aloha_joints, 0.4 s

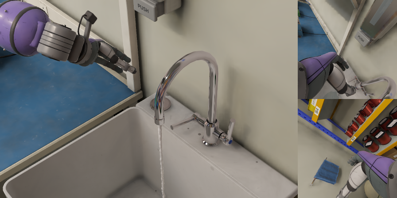R joints 56 15 -43 133 -11 -79 133, 520 29 1109, 62 78 -10, 75 -62 -21, 96, tips 15 -12 123, 21 106 124, 4 106 125, -13 107 122. L joints 66 117 -27 125 -110 86 -13, 386 533 1185, 77 19 -61, 48 -81 35, 60, tips 15 -9 124, 21 -84 126, 4 -84 125, -12 -84 122. Torso joints 431. Camera 722 -377 1923, -23 72 -66, 96 26 -5
[1.154, 2.038, -0.464, 2.180, -1.914, 1.504, -0.227, 0.62, 0.015, -0.009, 0.124, 0.021, -0.084, 0.126, 0.004, -0.084, 0.125, -0.012, -0.084, 0.122, 0.982, 0.259, -0.748, 2.322, -0.188, -1.373, 2.319, 1.00, 0.015, -0.012, 0.123, 0.021, 0.106, 0.124, 0.004, 0.106, 0.125, -0.013, 0.107, 0.122, 0.431]

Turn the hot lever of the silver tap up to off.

[1.165, 2.029, -0.780, 2.135, -2.026, 1.251, -0.286, 0.40, 0.015, -0.018, 0.124, 0.021, -0.071, 0.126, 0.004, -0.072, 0.125, -0.012, -0.072, 0.122, 0.982, 0.259, -0.748, 2.321, -0.189, -1.373, 2.319, 1.00, 0.015, -0.012, 0.123, 0.021, 0.106, 0.124, 0.004, 0.106, 0.125, -0.013, 0.107, 0.122, 0.431]
